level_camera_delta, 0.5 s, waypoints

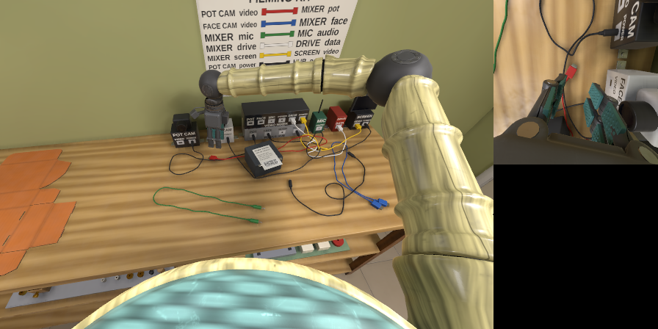R -123 532 611, -7 100 1, 12 0 99, 42. Base. Head 3 48. Camera 634, 0 75 67, 100 0 0

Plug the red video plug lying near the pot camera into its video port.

R500546483501527501493
